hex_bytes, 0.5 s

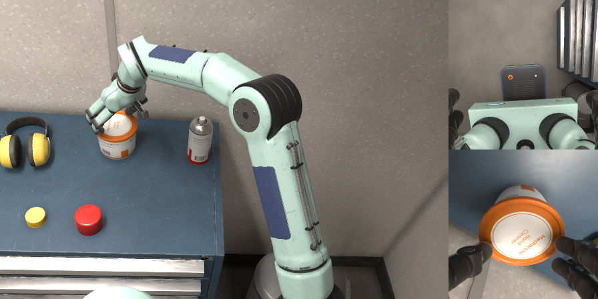R -196 882 859, -30 92 25, -74 -6 -67, 76, tips 0 -50 176, 15 49 177, -15 48 178. L -43 641 103, 0 100 0, -4 0 100, 152, tips 0 92 177, 15 -91 178, -15 -91 178. Camera 1000, 9 75 66, 99 -12 0

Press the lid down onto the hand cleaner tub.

7E78C262B81184983072A8007D081080083B80A80082F800800800800800800800000800800800800800800800800800
